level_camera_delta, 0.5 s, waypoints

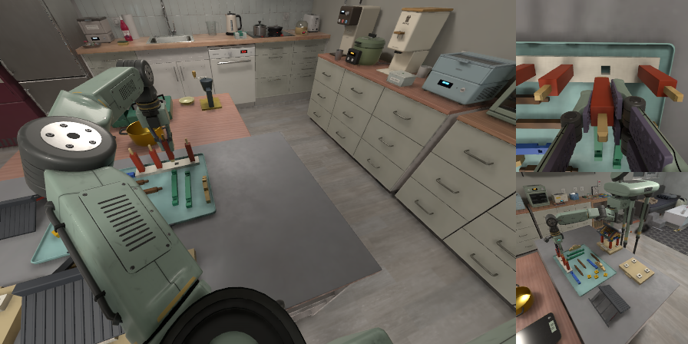R -342 409 561, 0 100 0, 94 0 34, 19. Base. Camera 1330, 0 70 71, 100 0 0

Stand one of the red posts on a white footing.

R478465389500478500492 B500500500
